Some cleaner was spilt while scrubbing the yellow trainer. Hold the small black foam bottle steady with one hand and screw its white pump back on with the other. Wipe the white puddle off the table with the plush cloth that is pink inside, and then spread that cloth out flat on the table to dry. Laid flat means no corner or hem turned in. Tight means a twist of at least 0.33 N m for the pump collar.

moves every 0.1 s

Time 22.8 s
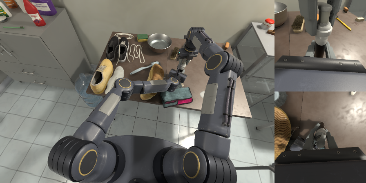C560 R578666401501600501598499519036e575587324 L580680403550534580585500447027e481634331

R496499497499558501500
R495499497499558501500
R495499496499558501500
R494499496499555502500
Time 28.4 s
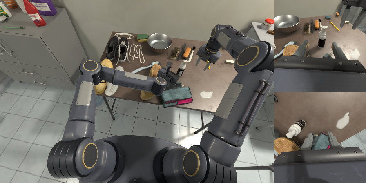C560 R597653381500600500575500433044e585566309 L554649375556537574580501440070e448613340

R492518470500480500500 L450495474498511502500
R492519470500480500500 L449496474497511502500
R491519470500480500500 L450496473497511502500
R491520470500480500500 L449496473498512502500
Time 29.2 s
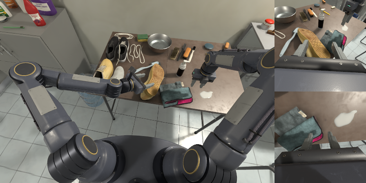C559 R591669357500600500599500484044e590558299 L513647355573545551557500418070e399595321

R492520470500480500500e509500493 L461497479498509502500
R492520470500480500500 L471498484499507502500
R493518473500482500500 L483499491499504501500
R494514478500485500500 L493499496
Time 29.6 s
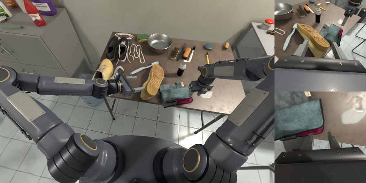C559 R588678346500600500599500511044e593558296 L503646349576547544550500414070e389587308

R495509485500490500500
R498503493
hold
hold
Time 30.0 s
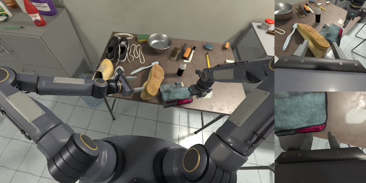C559 R587679343500600500598500517044e594558296 L503646349576547544550500414070e388586307

hold
hold
hold
R501500500 L501500500
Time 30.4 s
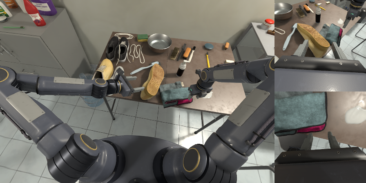C559 R587679343500600500599500517044e594558296 L503646349576547544550500414070e389586307

hold
L501499499
hold
L500499499
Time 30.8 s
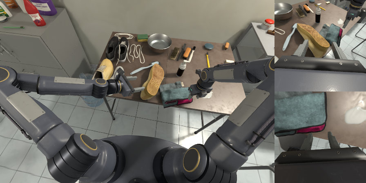C559 R587679343500600500599500517044e594558296 L503646350576547544550500414070e389586308

R500501499
R501506499
R501513499
R500517499
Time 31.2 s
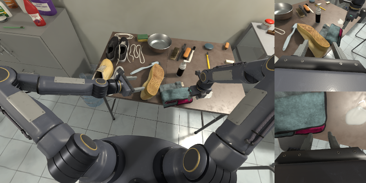C559 R588682343500600500599500517044e594560297 L503646350576547544550500414070e389586308

R500519499
R500516500
R500513499
R500511499
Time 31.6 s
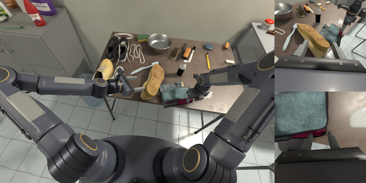C559 R588689343500600500599500517044e594564301 L503646350576547544550500414070e389586308

R500509499
R500505499
hold
hold
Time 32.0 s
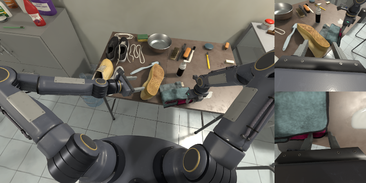C559 R588692343500600500599500517044e594566303 L503646350576547544550500414070e389586308

hold
R500500500500500500496
R500501500
hold
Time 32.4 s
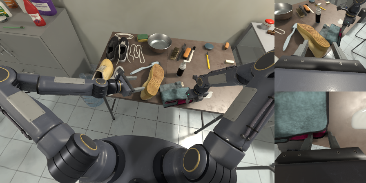C559 R588692343500600500599500517044e595566303 L503646350576547544550500414070e389586308

R500502499
R500502499500500500496
R500501499500500500496
R500501499500500500496
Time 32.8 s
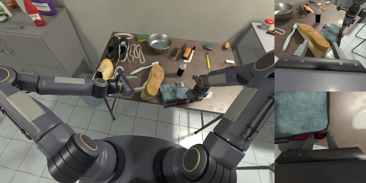C559 R587692343499600500598501517033e595566303 L503646350576547544550500414070e389586308

R501501499500500499496
R501501499500500499496
hold
R501502499500500500496
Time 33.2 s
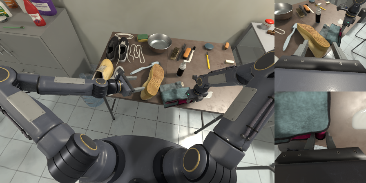C559 R587692343500600500598500517026e595566303 L503646350576547544550500414070e389586308

hold
R501501499500500499496
hold
R501502499500500499496
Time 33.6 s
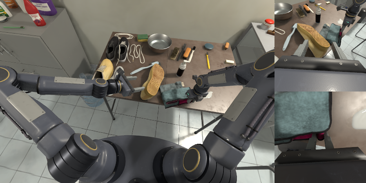C559 R587692343500600500598500517018e595566303 L503646350576547544550500414070e389586308

hold
R501501499500500500496
hold
R501501499500500500496
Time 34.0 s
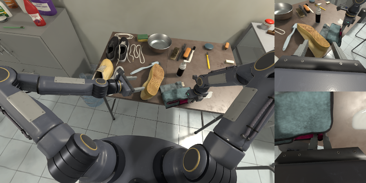C559 R587692343500600500598501518014e595567303 L503646350576547544550500414070e389586308

hold
R501502499500500499497
hold
R501501499500500499497
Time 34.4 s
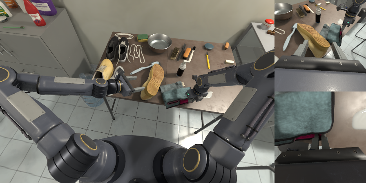C559 R587692343500600500598500518005e595566303 L503646350576547544550500414070e389586308

hold
hold
hold
R497492498
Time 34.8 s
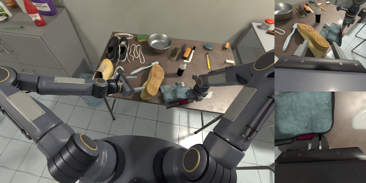C559 R587692343500600500598500518005e595566303 L503646350576547544550500414070e389586308

R494484497501500500505
R490475497
R487471497500500500500
R484466498
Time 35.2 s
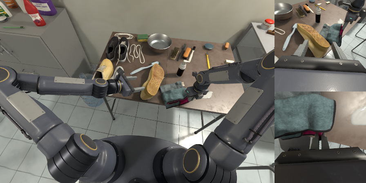C559 R584683343500600500598500518006e592560299 L503646350576547544550500414070e389586308

R482464497
R479460498
R477460498
R474460498
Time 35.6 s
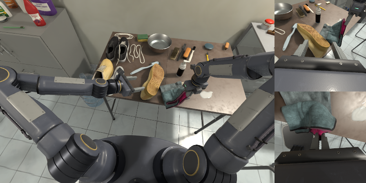C559 R574666342500600500598500517006e587550292 L503646350576547544550500414070e389586308

R472462497
R468465498
R466466498
R465466499
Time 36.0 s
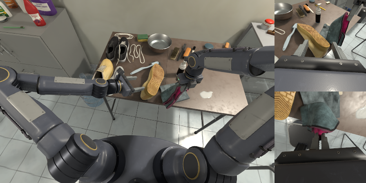C559 R561651341500600500598500518006e582543285 L503646350576547544550500414070e389586308

R468466499
R472463501
R476459502
R484456503
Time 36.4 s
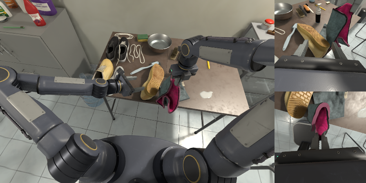C559 R551638342500600500598500517006e578539280 L503646350576547544550500414070e389586308

R492454504
R501454505
R508453506
R518458505
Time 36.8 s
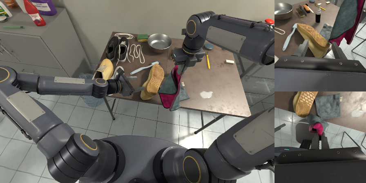C559 R550619345500600500598500518006e577537275 L503646350576547544550500414070e389586308

R529465503
R544476501
R553487499
R559494499
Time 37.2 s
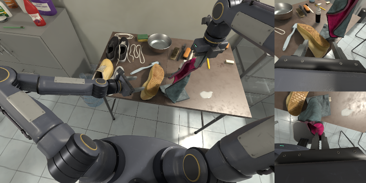C559 R569608345500600500598500518006e580536269 L503646350576547544550500414070e389586308

R558498499
R559503499
R558509500
R555518502
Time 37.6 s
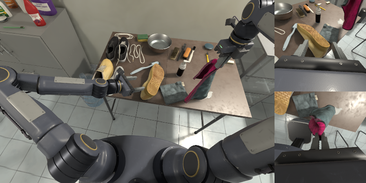C559 R593610346500600500598500518006e584537268 L503646350576547544550500414070e389586308

R551526504
R546533506
R543537506e518516519
R542539506
